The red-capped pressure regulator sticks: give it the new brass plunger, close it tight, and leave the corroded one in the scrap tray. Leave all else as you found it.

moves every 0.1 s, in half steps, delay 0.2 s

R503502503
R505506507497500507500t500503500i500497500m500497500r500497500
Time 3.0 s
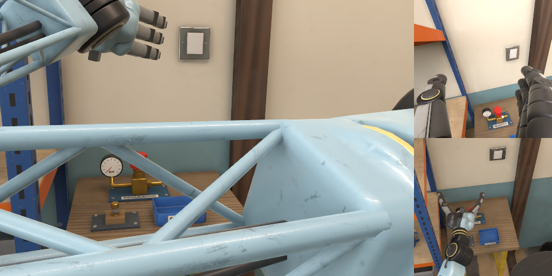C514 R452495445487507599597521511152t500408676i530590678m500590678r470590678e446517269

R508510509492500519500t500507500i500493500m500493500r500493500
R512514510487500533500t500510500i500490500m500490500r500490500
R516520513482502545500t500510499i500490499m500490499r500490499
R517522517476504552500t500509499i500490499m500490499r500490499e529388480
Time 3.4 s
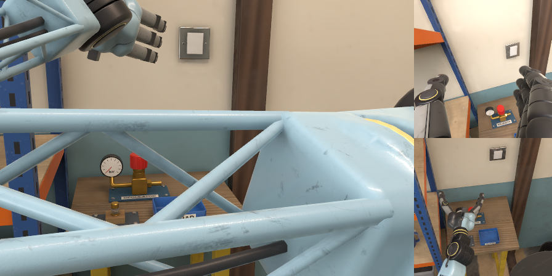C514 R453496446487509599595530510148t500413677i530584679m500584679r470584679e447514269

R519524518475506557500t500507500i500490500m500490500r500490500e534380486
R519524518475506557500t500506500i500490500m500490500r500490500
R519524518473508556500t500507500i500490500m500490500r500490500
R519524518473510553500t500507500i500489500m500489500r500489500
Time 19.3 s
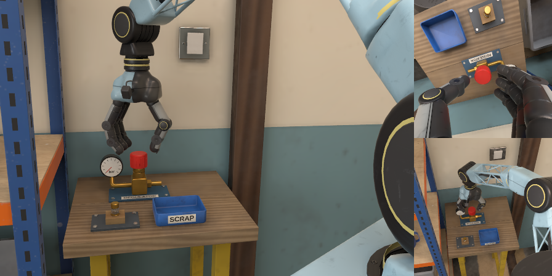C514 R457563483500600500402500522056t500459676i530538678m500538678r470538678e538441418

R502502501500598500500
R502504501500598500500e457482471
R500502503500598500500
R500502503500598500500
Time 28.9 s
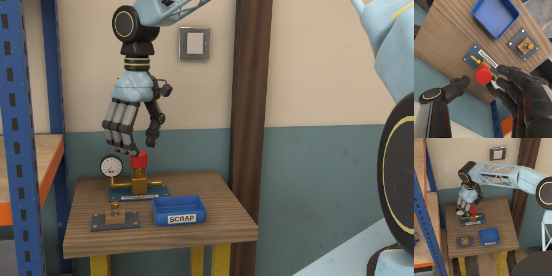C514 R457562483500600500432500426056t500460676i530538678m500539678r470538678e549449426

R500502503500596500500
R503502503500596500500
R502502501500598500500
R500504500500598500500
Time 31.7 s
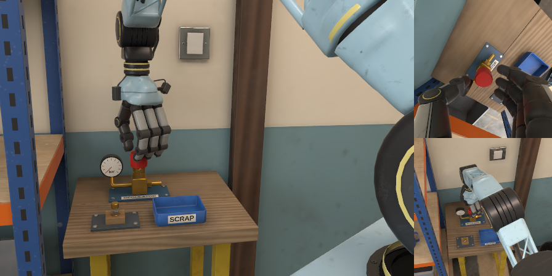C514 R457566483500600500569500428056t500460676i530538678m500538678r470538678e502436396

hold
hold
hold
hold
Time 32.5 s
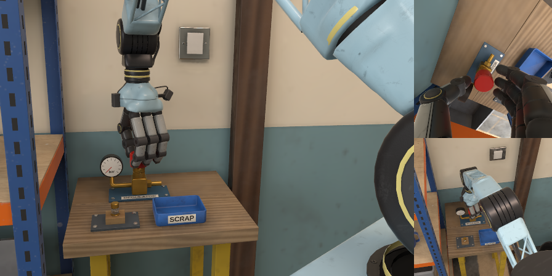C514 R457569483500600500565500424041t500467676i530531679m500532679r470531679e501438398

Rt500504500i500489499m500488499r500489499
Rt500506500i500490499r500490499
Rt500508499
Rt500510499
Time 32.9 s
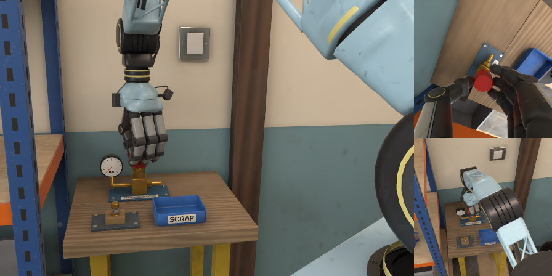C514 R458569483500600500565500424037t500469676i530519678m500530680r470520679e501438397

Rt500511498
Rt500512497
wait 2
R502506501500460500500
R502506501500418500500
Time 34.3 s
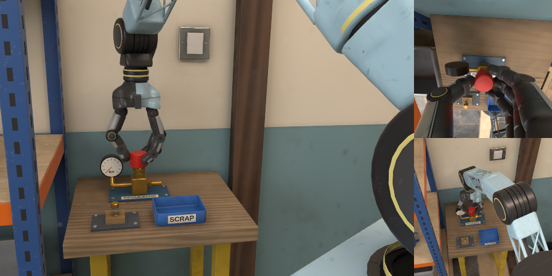C514 R457569483500600500591500541036t500471677i530517678m500531680r470517678e514437405

R503504503499398502500t500503497
R502504501499400502500t500508497
R500504500499402502500t500512497
R502502501499402502500
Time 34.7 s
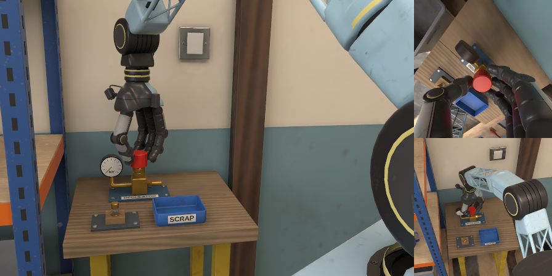C514 R458569483500600500548500588037t500467675i530517678m500527680r470517678e521438409

R502502501500402500500e524504514
R502504504500402500500t500505501
R502504504497402500500t500508502
R502504504497402500500t500511502
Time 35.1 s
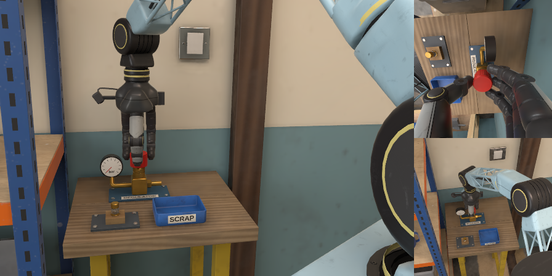C514 R457569483500600501480499598037t500469675i530517678m500528680r470517678e528439413

R502504504499404502500t500514500
R500506503500404500500t500516497
R500506503500402500500t500517493e520516516
R499506504500402500500
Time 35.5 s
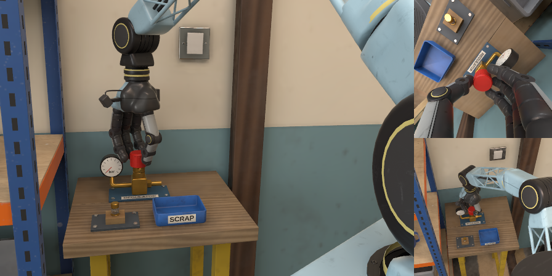C514 R457568483500600500421500562036t500469679i530517678m500529680r470517678e535442418

R498506506499402502500
R496504505499404502500
R496504505499404502500
R497504503500402500500e513520518
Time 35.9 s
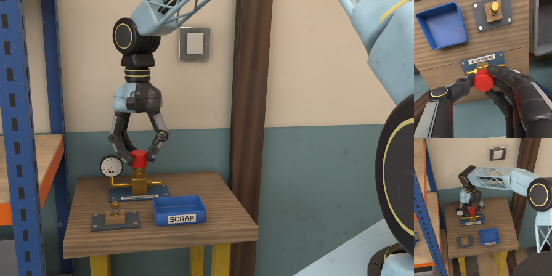C514 R458569483500600500400500496036t500471677i530517678m500530680r470517678e542446423

R496504502500402500500
R496504502500404500500
R496504502500406500500
R497504500500406500500e506524515
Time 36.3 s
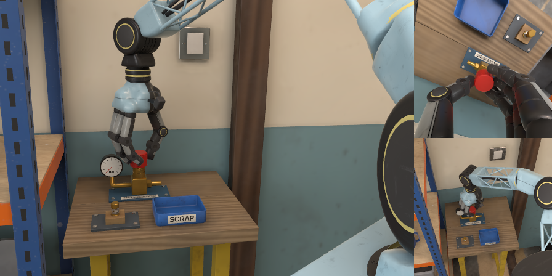C514 R458569483499600500432500426036t500472677i530517678m500531680r470517678e550453429

R497502500500406500500
R497504500500406500500
R498502499501406498500e504522514
R498502499500406500500
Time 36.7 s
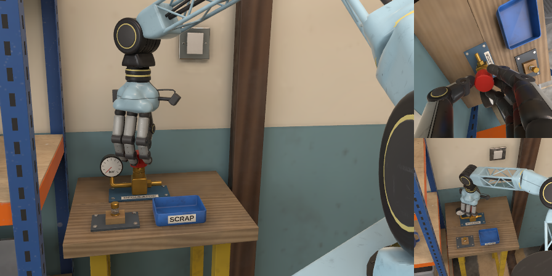C514 R458569484499600500485500401036t500472677i530517678m500531680r470517678e554458432

R498502499500408500500
R500502497500410500500
R501502498500422500500
R501500498500454500500
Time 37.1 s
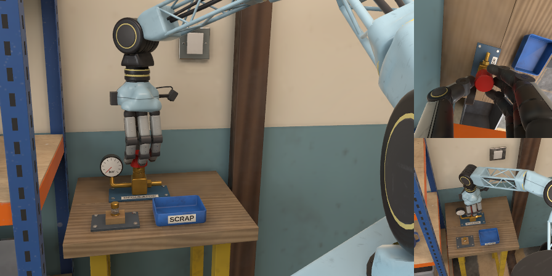C514 R457569483500600500557500418036t500472677i530517678m500531681r470517678e559465436

R503502500500484500500
hold
hold
R503500500t500499500m500492499e487494497
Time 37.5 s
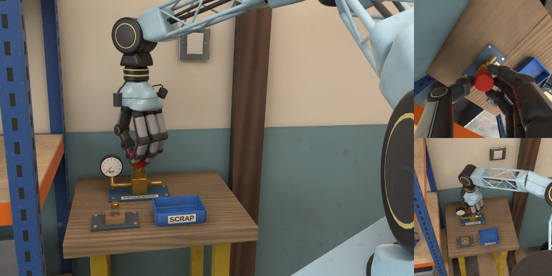C514 R457569483500600500578500437036t500472677i530517678m500531681r470517678e560467437

R503498500t500499500m500498500
R503490500m500501500
R502482501502506501500i500501500r500501500
R502478501500530500500t500501500i500502500m500502500r500502500
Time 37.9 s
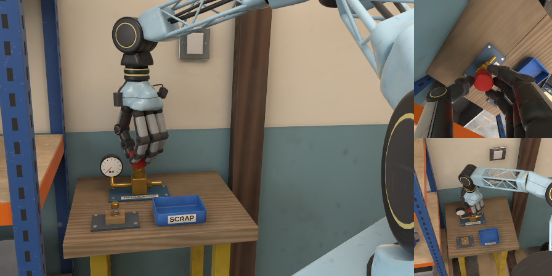C514 R457568483500600500578500437038t500469677i530517678m500531681r470517678e561467437

R502478501500558500500
R499484502500578500500t500497499i500505500m500504499r500504500e468460479
R500490503500588500500t500494499i500510500m500504499r500510500e466462478
R502494501500590500500t500492499i500515500m500505498r500515500e465462477
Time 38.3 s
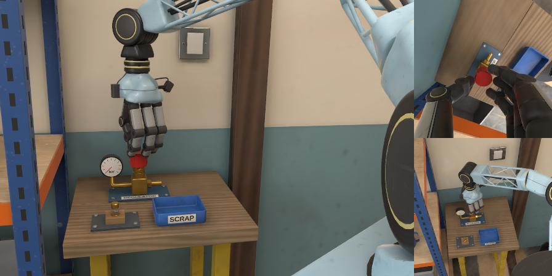C514 R457563483500600500558500418040t500470677i530518678m500533681r470518678e560463435

R502498501500592500500t500491500i500515500m500506499r500515500
R502500501500594500500t500493500i500511500m500505499r500511500
R500502503500594500500t500496500m500502499
R500502503500594500500t500499500m500499499e458466476
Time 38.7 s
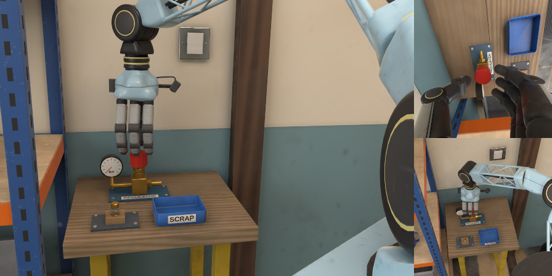C514 R457562483500600500496500400055t500461676i530534678m500539679r470534678e556456431

R502502501500594500500m500498500
R503504503500594500500m500498500
R502502501500594500500
R500502500500594500500e457472473
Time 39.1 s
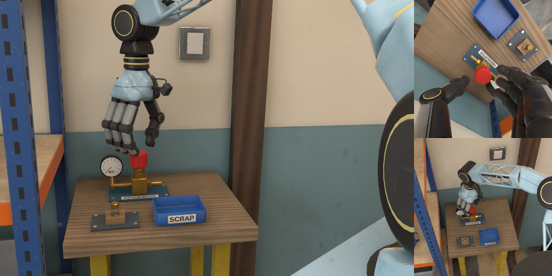C514 R457562483500600500434500425057t500459676i530538678m500539678r470538678e551450427

R500502503500594500500
R503504503500594500500
R502502501500596500500
R500502500500596500500
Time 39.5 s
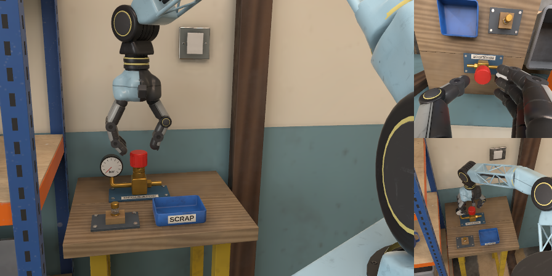C514 R457562483500600500400500492056t500459676i530538678m500538678r470538678e543444421

R500502503500598500500
R500502503500598500500e457478471
R502502501500598500500
R503502503500596500500
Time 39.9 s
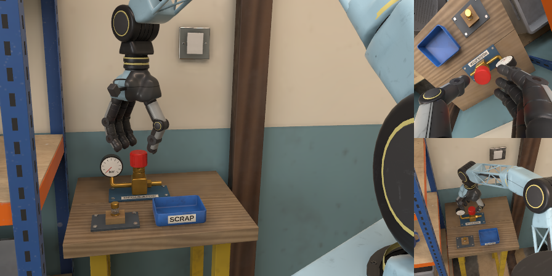C514 R457562483500600500419500559056t500459676i530538678m500538678r470538678e536440416

R502502501500596500500
R500502503500598500500
R500502503500598500500e455484469
R502502501500598500500
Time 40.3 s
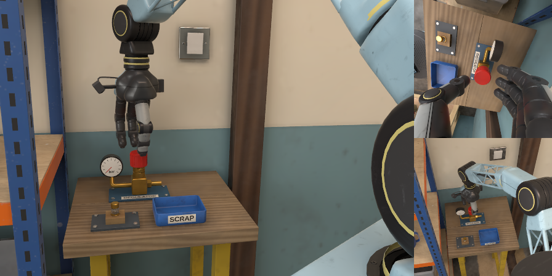C514 R457562483500600500468500595056t500459676i530538678m500538678r470538678e531438413

R502504501500598500500
R500504500500598500500
R499502502500598500500
R500502503501598498500e457490468
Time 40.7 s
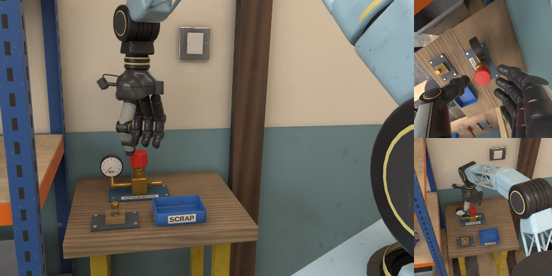C514 R457562483500600500537500593056t500459676i530538678m500538678r470538678e524436409

R503502503501598498500
R503504503500596500500
R502502501500596500500
R499504502500598500500
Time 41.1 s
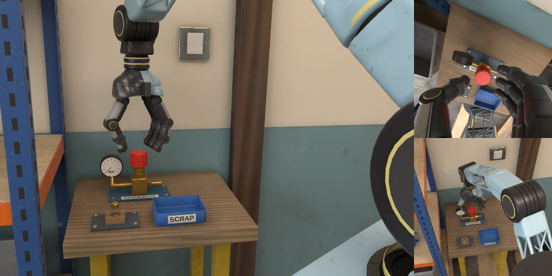C514 R457562483500600500589500546056t500459676i530538678m500538678r470538678e518435405

R500504500500598500500
R502504501498598499500
R502508501498594499500e457500471
R500516503501588498500e457502473
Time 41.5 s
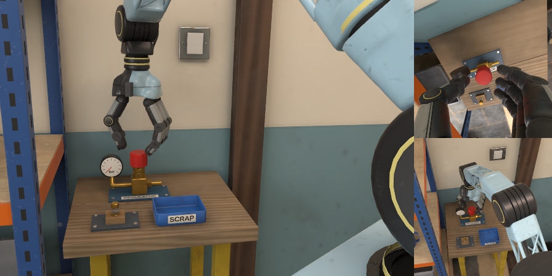C514 R457562483499600500597501477056t500459676i530538678m500538678r470538678e511434400

R500526503501568498500
R502530501500546500500
R502528501500524500500
R503522503e470506483
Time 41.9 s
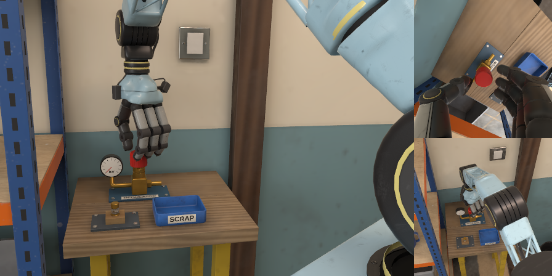C514 R457566483500600500568500427056t500459676i530538678m500538678r470538678e503437398

R502514501
hold
hold
hold
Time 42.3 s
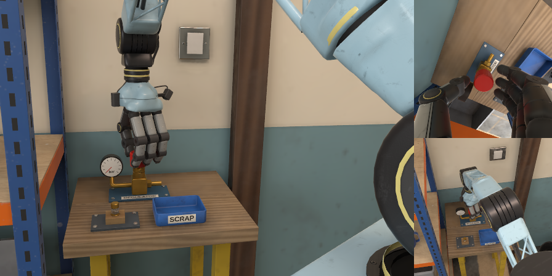C514 R457569483500600500565500424056t500459676i530538678m500538678r470538678e501438397

Rt500508500i500491500m500492500r500491500
Rt500512499i500491501m500489500r500491501
Ri500491501m500489500r500491501
Ri500490500m500490499r500490500
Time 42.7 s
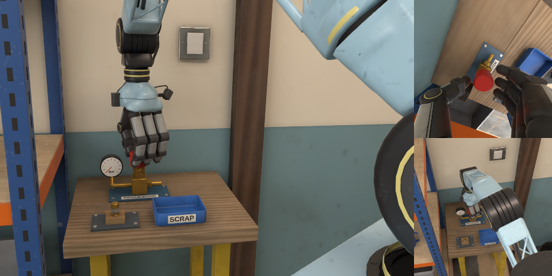C514 R457569483500600500565500424044t500465676i530532679m500532678r470532679e501438397

Rt500504500i500489499m500489499r500489499
Rt500506500i500490499m500488499r500490499
Rt500509500m500487498
Rt500511499m500485497
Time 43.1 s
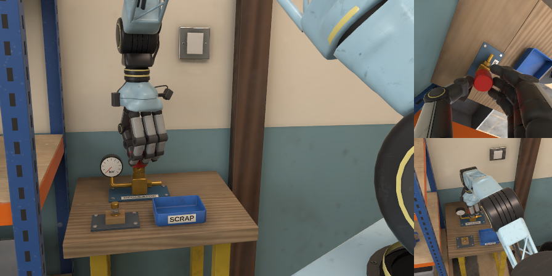C514 R457569483500600500565500424038t500469676i530521679m500529679r470521679e501438397

Rt500512498m500484496
Rt500513496i500499500
Rt500514495
hold
R502506501500494500500
R502504501500460500500
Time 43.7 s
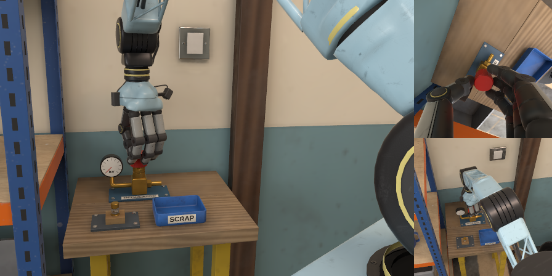C514 R457568483500600500565500424036t500471677i530517678m500530680r470517678e501438397

R502504501500422500500
R502504501499400502500
R502504501499396502500
R503504503499398502500
